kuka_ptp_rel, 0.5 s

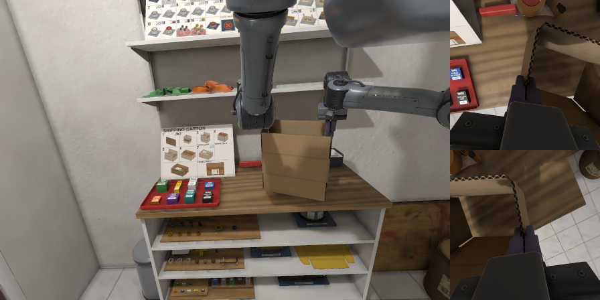R joints 28 3 -52 85 64 -99 2, 527 -59 290, 28 -9 -95, -27 -96 1, 7. L joints 30 1 3 72 -54 -84 37, 625 186 289, 28 -8 -96, -27 -96 1, 7. Torso joints 743. Base. Camera -328 284 545, 94 9 -34, 7 -100 -7

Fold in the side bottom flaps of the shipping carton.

R: PTP_REL {A1 -2.51, A2 -4.07, A3 6.22, A4 -5.43, A5 -0.07, A6 2.09, A7 0.24}
R: GRIP(0.0)
L: PTP_REL {A1 3.24, A2 1.75, A3 -4.43, A4 -8.84, A5 1.63, A6 2.92, A7 -4.43}
L: GRIP(0.0)
